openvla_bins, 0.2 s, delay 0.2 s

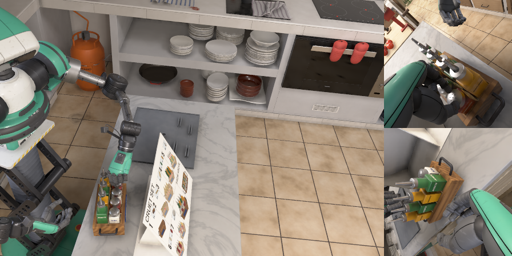R -455 280 1286, 30 -55 78, 56 76 32, 30, tips 15 24 125, 21 70 125, 4 69 125, -12 70 122, -28 72 109. L -294 207 1421, -8 75 66, 31 -61 73, 9, tips 19 -30 123, 15 -63 125, 7 -43 69, -10 -41 61, -21 -40 55. Base. Camera 1232, 9 -75 -66

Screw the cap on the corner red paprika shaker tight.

128 128 128 128 128 128 80 128 128 128 128 128 128 128 128 128 128 128 128 128 128 128 129 126 126 128 128 128 35 126 129 128 128 125 128 128 128 129 128 128 130 127 128 129 128 128 128
